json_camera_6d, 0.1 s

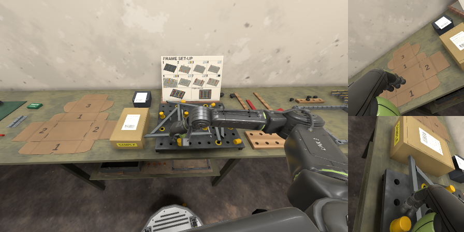R 27 124 584, 15 69 70, -87 -24 42, 36, tips 15 21 124, 23 72 126, 6 72 125, -10 40 66, -21 40 59. L -473 64 234, 0 71 71, 18 70 -70, 96, tips 15 12 123, 21 -106 124, 4 -106 125, -13 -107 122, -28 -104 102. Base. Head -10 45. Camera 1389, 0 -71 -71
{"right": {"position": [0.027, 0.124, 0.584], "rotation": [-0.466, 0.678, -0.568, -0.872, -0.244, 0.424], "gripper": 0.036, "thumb": [0.015, 0.021, 0.124], "index": [0.023, 0.072, 0.126], "middle": [0.006, 0.072, 0.125], "ring": [-0.010, 0.040, 0.066], "little": [-0.021, 0.040, 0.059]}, "left": {"position": [-0.473, 0.064, 0.234], "rotation": [0.984, -0.123, 0.125, 0.176, 0.695, -0.697], "gripper": 0.096, "thumb": [0.015, 0.012, 0.123], "index": [0.021, -0.106, 0.124], "middle": [0.004, -0.106, 0.125], "ring": [-0.013, -0.107, 0.122], "little": [-0.028, -0.104, 0.102]}, "base": [0.000, 0.000, 0.000], "head": [-0.176, 0.784]}

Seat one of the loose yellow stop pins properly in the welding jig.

{"right": {"position": [0.027, 0.124, 0.585], "rotation": [-0.466, 0.678, -0.568, -0.872, -0.244, 0.425], "gripper": 0.022, "thumb": [0.015, 0.033, 0.124], "index": [0.023, 0.059, 0.126], "middle": [0.006, 0.060, 0.125], "ring": [-0.010, 0.040, 0.066], "little": [-0.021, 0.040, 0.058]}, "left": {"position": [-0.473, 0.064, 0.234], "rotation": [0.984, -0.123, 0.126, 0.176, 0.696, -0.696], "gripper": 0.096, "thumb": [0.015, 0.012, 0.123], "index": [0.021, -0.106, 0.124], "middle": [0.004, -0.106, 0.125], "ring": [-0.013, -0.107, 0.122], "little": [-0.028, -0.104, 0.102]}, "base": [0.000, 0.000, 0.000], "head": [-0.175, 0.784]}
